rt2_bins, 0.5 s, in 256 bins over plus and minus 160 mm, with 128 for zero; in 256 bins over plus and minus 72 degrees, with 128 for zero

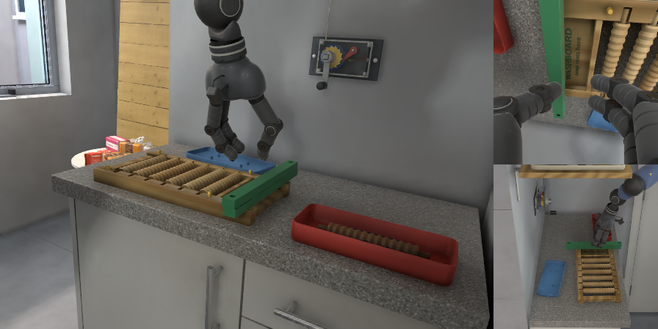R 674 62 112, 31 16 -94, -67 73 -10, 35, tips 0 -29 176, 15 28 178, -15 28 178. Base. Camera 429 -602 291, 33 90 -29, 94 -33 7

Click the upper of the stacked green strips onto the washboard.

0 145 110 124 126 127 128 196 128 128 128 128 128 128 128 128 128 128 128 128
